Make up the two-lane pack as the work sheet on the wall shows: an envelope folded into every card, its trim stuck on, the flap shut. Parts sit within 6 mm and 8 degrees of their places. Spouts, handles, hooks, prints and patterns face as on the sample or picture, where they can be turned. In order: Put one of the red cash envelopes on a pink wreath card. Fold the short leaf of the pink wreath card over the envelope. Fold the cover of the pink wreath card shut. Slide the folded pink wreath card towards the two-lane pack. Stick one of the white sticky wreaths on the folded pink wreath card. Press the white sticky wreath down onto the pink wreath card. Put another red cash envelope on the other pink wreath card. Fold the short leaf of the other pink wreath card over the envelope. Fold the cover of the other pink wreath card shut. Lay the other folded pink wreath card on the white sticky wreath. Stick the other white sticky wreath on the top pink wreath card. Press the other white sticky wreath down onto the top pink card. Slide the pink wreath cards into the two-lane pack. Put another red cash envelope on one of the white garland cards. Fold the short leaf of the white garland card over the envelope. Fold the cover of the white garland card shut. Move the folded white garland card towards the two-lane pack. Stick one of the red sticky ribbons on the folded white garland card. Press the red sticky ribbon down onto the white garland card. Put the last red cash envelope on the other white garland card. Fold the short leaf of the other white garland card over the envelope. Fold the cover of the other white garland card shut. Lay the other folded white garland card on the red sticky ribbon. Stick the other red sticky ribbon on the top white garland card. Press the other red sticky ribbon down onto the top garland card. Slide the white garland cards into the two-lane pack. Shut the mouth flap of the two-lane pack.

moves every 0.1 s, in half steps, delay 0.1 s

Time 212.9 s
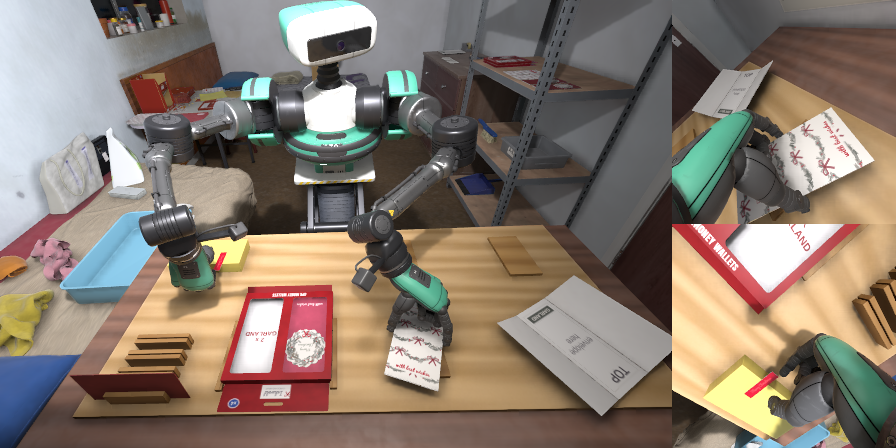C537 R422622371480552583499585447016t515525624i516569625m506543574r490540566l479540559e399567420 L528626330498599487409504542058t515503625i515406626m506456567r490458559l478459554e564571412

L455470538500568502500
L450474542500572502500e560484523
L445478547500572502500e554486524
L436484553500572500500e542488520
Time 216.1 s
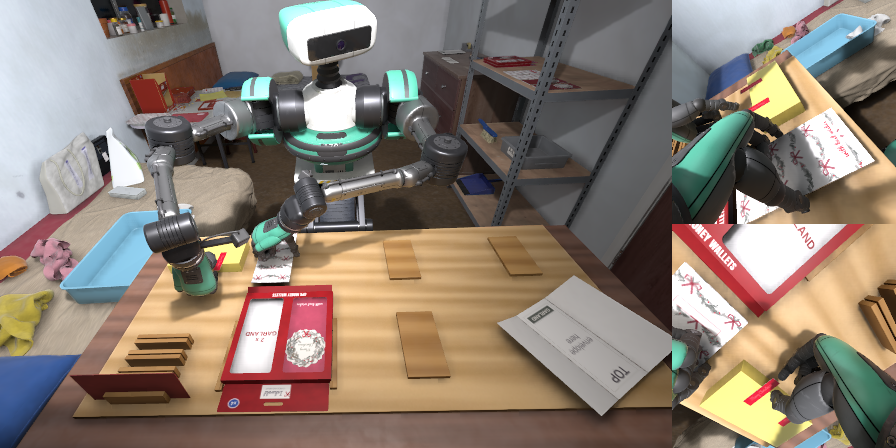C537 R422627371480551583499585447006t516532623i516562624m506543574r490540566l479539559e398569420 L455631386500598517600501496058t515503625i515406626m506456567r490458559l478459554e554585411

R501510518t500505499i500496499r500500499 L499506468
R498504514t499494501i499504501r500500501 L498504474502500500500
Ri499503501 L499502482
L500502490
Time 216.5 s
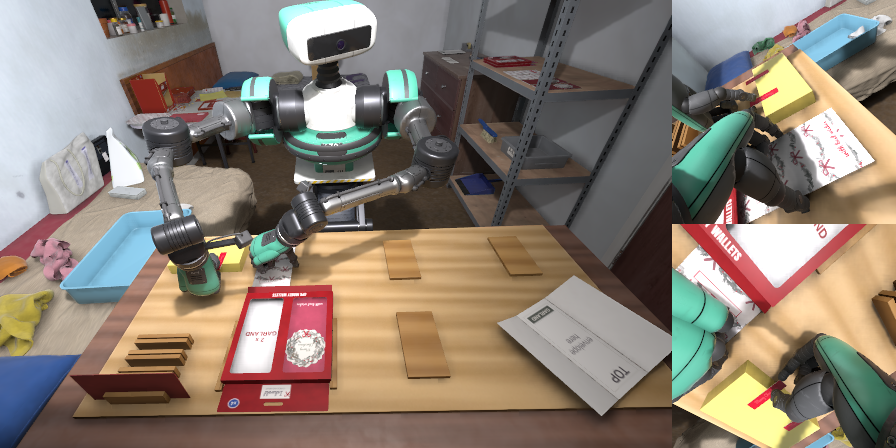C537 R422629374480552583499585447006t515532624i516562624m506543574r490540566l479539559e396570422 L454633380500598520600501496058t515503625i515406626m506456567r490458559l478459554e550586411

L501500496
hold
hold
hold
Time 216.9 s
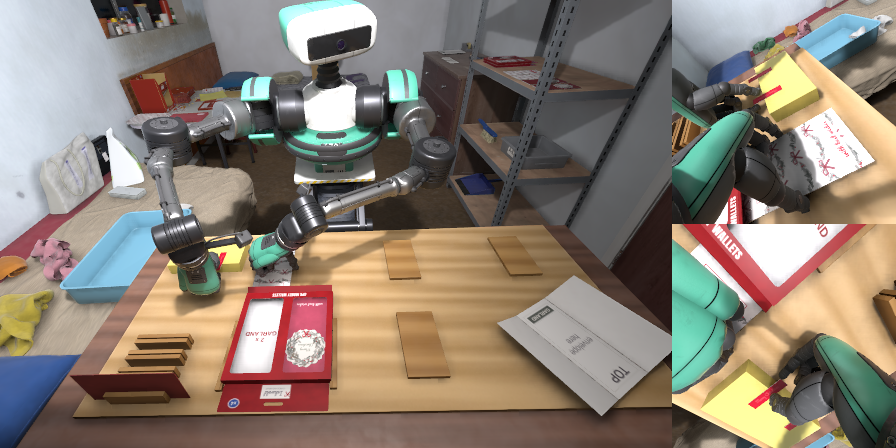C537 R422629374480552583499585447011t515528624i515565626m506543574r490540566l479539559e396570422 L454633379500598520600501496058t515503625i515406626m506456567r490458559l478459554e549586411

Rt500505500i500494500 L500500500502500500500t500498500i500502500
Lt499500500i500501500
Rt500505500i501493500 Lt500501500i500499500
Rt500504500i501493500 Lt500502500i500498500
